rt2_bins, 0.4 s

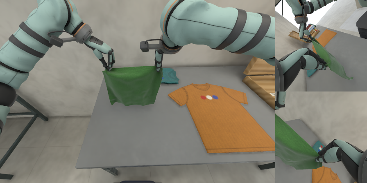R 532 -80 276, 0 0 -100, 100 0 0, 0, tips 12 34 106, 18 42 105, 3 41 105. L 531 120 277, 0 0 -100, -4 100 0, 0, tips 11 -37 105, 19 -46 106, 3 -41 105. Base. Head 0 35. Camera 185 0 505, 69 0 -73, 0 -100 0

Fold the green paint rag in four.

0 127 129 126 128 128 128 255 128 128 128 128 128 128 128 128 128 127 128 125 128 128 128 255 128 128 128 128 128 128 128 128 128 128 128 128 128 128
